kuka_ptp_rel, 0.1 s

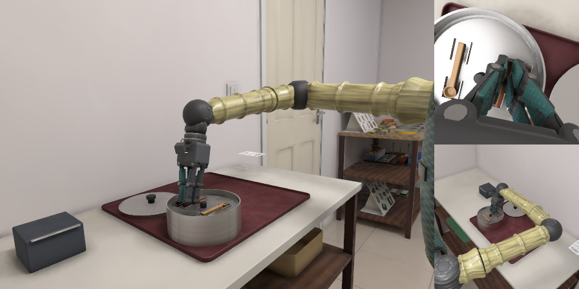R joints 95 33 83 102 101 67 -6, 727 35 90, -1 32 -95, 96 -28 -10, 10. Torso joints 586. Base. Camera 325 672 361, 43 -89 -17, -90 -43 -4

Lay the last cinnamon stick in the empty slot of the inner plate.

PTP_REL {A1 -0.02, A2 0.04, A3 -0.03, A4 -0.03, A5 0.02, A6 -0.03, A7 -0.10}
GRIP(16.2)
